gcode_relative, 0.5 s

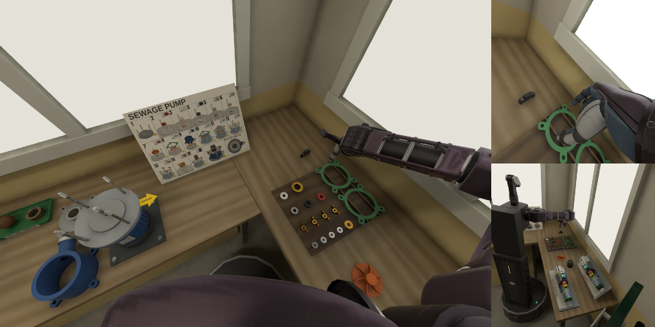R 527 -280 169, 7 9 -99, 78 -63 0, 35, tips 13 7 105, 13 72 106, 5 36 62, -8 34 55, -18 33 50. Base. Camera 125 4 666, 56 5 -83, 8 -100 0

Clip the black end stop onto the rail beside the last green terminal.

G91 G1 X-1.4 Y-0.6 Z0.6 A0.0 B0.0 C0.0 S34.7
M100 (base) 10.9 4.0 1.2
